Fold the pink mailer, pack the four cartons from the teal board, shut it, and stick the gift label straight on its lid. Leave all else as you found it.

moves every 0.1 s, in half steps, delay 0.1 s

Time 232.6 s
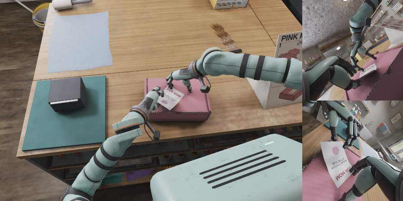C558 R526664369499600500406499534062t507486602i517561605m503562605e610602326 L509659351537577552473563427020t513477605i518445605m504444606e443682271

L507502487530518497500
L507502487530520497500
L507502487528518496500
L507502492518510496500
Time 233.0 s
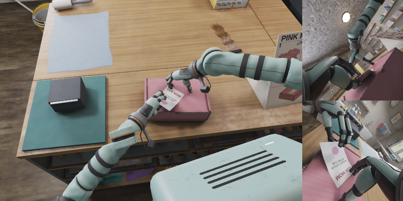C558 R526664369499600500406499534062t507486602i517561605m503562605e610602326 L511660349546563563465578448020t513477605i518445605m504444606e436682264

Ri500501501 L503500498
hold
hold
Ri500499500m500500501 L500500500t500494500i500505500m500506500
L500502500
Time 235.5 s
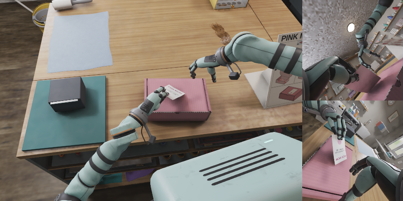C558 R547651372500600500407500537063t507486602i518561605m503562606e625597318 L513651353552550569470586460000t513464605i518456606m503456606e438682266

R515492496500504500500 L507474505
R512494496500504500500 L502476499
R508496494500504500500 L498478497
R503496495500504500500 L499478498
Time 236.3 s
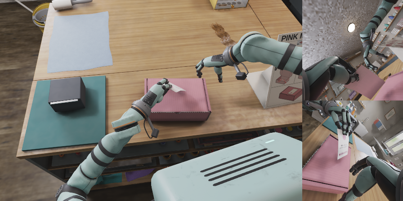C558 R552649371500600500409500542063t507486602i518561605m503562606e628596316 L515644354552550569470586459000t513464605i518456606m503456606e439679272

hold
hold
L499496496
hold
hold
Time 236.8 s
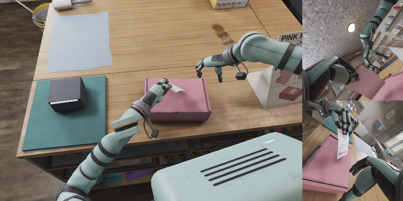C558 R552649372500600500409500542063t507486602i518561605m503562606e628596316 L515643354552550569470586460000t513464605i518456606m503456606e439679272

hold
Rt505513503i500503500m500502499 L514498502501486502500
Rt505519503 L526498507502472503500
Rt505518502m500502499 L530498509501468504500e604538490
Rt502513501 L529498508501466504500e592524494
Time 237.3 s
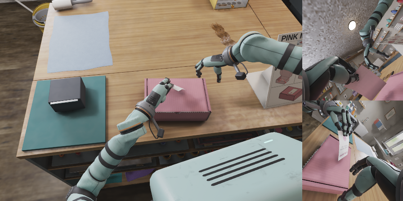C558 R551649372500600500409500542055t511496604i518563605m503563605e628596316 L517644356544550574473586457000t513464605i518456606m503456606e449684271

Rt501511500 L526498507501466504500e580514496
Rt500502500i500498500m500499500 L522498508502468503500e570506496
Rt500505500i500495500m500498500 L518498506502470503500e560502499
Ri500501500m500501500 L517498502502472503500e550498502
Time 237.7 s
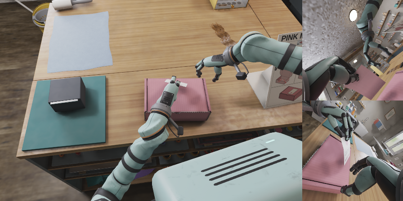C558 R552649372500600500409500542042t513510605i518564605m503564605e628596316 L522644359524551583482586453000t513464605i518456606m503456606e467687270

Rt500504500i500501500m501500500 L514498502501474504500e539496505
Rt500503500i500503500m500502500 L511500501501476504500e530492509
L508500501501478502500e521492511
L506502498501480502500e515492513
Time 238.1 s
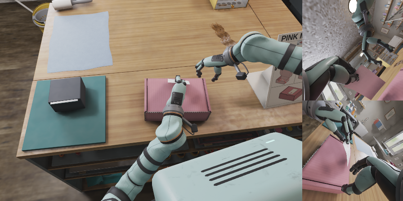C558 R552649372500600500409500542039t513513605i518564605m504564605e628596316 L525644360505550586489586450000t513464605i518456606m503456606e476687271

L502512499501486502500e494494512
R495498497 L499522498e476496511
R480498498500494500500 L498526491e468498507
R464500500500486500500 L498524484e470500503
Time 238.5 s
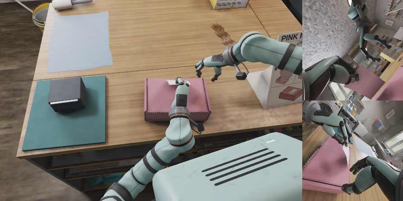C558 R552649371500600500409500542038t513514605i518564605m503565605e628596316 L526647360496550587493586450000t513464605i518456606m503456606e475686273

R442502500500482500500 L497520480e479506493
R424506501500480500500 L497522477e486510483
R417508501500480500500 L499528476
R419510500502480499500 L498532478
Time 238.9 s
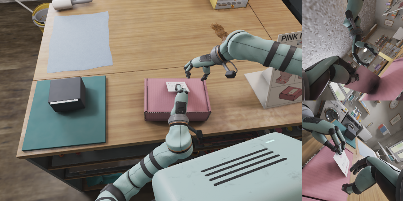C558 R540651372500600499405500530038t513514605i518564605m503565605e619598322 L526653356496550587493586450000t513464605i518456606m503456606e470687271

R436514499502482499500 L499530483
R456518499501486502500 L499524488
R476522498501492502500 L499514493
R493528498
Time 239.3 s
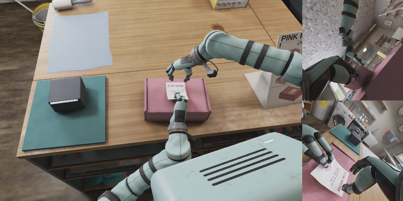C558 R526654372501600499401501517038t513514605i518564605m503565605e607603327 L526660353496550587493586450000t513464605i518456606m503456606e469689266

R500532497
R500532497
R500520497
hold
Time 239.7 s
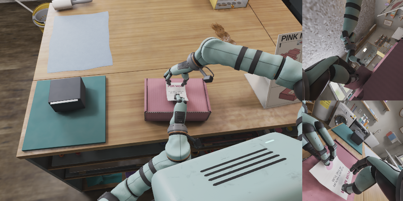C558 R525662372501600500401501515038t513514605i518564605m503565605e606607328 L526661353496550587493586450000t513464605i518456606m503456606e468689266

hold
hold
R500504497
R500510497
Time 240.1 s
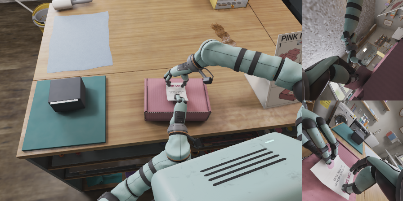C558 R525663372500600500401500516038t513514605i518564605m503565605e606608328 L526661353496550587493586450000t513464605i518456606m503456606e469689266

R499512496e492502503
R499512496e492502503
Li498511495m501507497
Ri500501501
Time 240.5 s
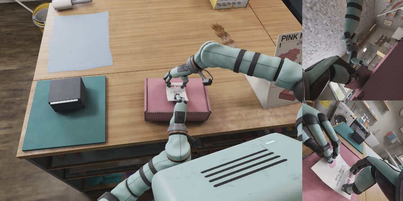C558 R525664372500600500401500516039t512513605i517564605m503565605e606607328 L526661353496550587493586450000t513464605i518456606m503456606e468689266

Rt501501500
Rt501502500i501502501
Rm501500501 L499496498t501489496i500507497m500504497
Lt501496499i500502499m500502499
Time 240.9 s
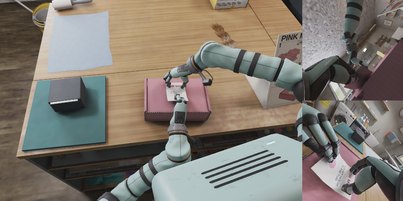C558 R525664372500600500401500516038t512513605i517564605m503565605e606608328 L526661353496550587493586450000t513464605i516456605m504457606e468689266

Lt500501500i500499500m500499500
Rm500500501 Lt500502500i500499500m500499500
Ri500503500 Lt500502500i500498500m500498500
Rt501503499 Lt500503500i500498500m500497500
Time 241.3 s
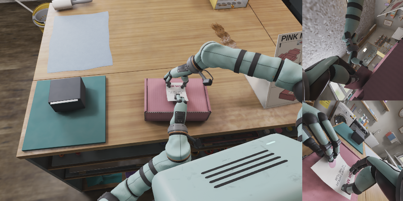C558 R525664372500600500401500516038t513513605i518564606m504565605e606608328 L526661353496550587493586450000t513466605i516455605m503456606e469689266

Lt500506500i500494500m500494500
Lt500512499i500490500m500490500
Rt500501500m500500502 Lt500514498i501490500m500490499
Rt499499501 Lt499513498i501494500
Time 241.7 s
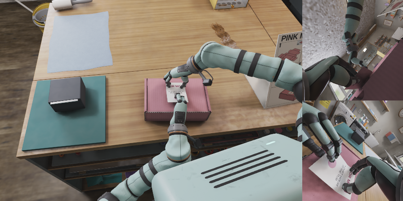C558 R525664372499600500401499516036t513516604i518564605m503564605e606608328 L526661353496550587493586450009t513471605i516450605m503450606e469689266

R500510497t499498501i500503500m500501502 Lt499509498
Lm500499500
Rt499498500
Ri500499500m500503502 Lt499501500
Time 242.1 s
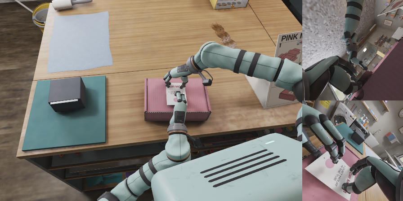C558 R525664372499600500401499516037t514515604i518566605m503563605e606608328 L526661353496550587493586450027t513483603i517444605m503443605e468689266

Rt498498500i500498500 Lt499499501
Rt498497500m500504502 Lt499498501
Lt500496501
Rm500504502 Lt500496501
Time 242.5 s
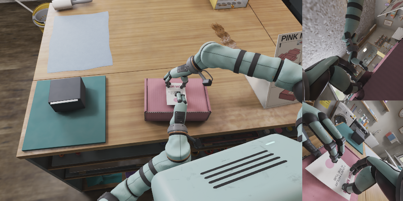C558 R525664372499600501401499516037t513515604i518565605m503563605e606608328 L526660352496550587493586450027t512483604i517444605m503443605e468689266

Rm500505502 Lt500496501
hold
L500496500
Ri500499500m501506502 Lt500499500
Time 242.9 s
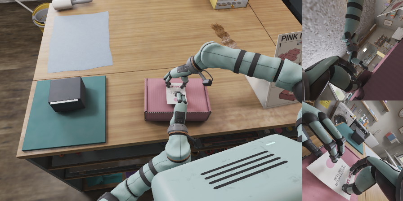C558 R525664372499600501401499516038t512514604i518565605m503563605e606608328 L526661352496550587493586450023t512479605i517444605m503443605e469689266

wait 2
Rm500506502
Rt500499501
L498498501
Rm500507502
